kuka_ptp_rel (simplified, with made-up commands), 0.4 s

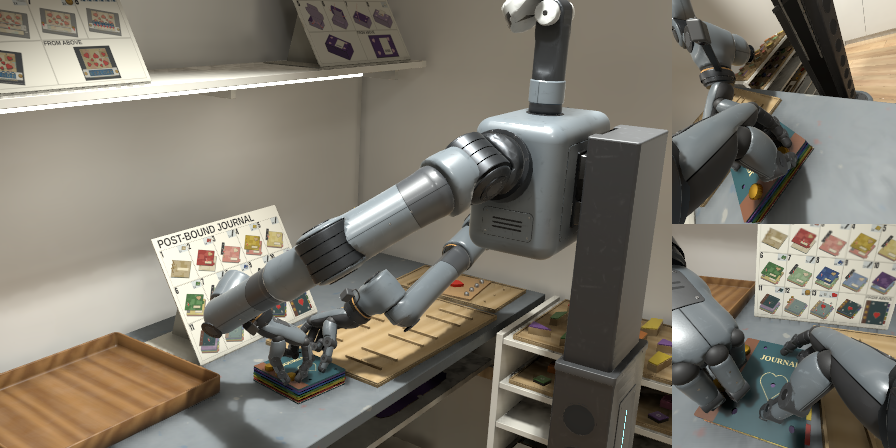R joints 37 12 -88 82 -10 -60 133, 449 182 46, 9 51 -85, 97 -24 -4, 55, tips 20 -2 123, 28 95 125, 6 44 74, -13 41 65. L joints 33 61 -64 69 -64 75 55, 426 274 48, -3 -3 -100, 53 85 -4, 11, tips 22 -35 122, 25 -60 122, 6 -65 123, -13 -42 59. Torso joints 777. Base. Camera -515 1481 806, 55 -79 -27, -82 -58 3

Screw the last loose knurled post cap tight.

R: PTP_REL {A1 0.06, A2 -0.12, A3 0.01, A4 -0.21, A5 0.11, A6 0.07, A7 -0.04}
R: GRIP(52.4)
L: PTP_REL {A1 -17.61, A2 11.03, A3 7.42, A4 19.08, A5 8.01, A6 -37.84, A7 32.29}
L: GRIP(10.8)
L: SET_thumb({thumb_x -2.7, thumb_y -7.2, thumb_z -1.7})
L: SET_index({index_x -0.1, index_y 0.1, index_z 0.5})
L: SET_middle({middle_x 0.0, middle_y 1.6, middle_z -0.7})
L: SET_ring({ring_x 0.1, ring_y 0.7, ring_z 6.7})
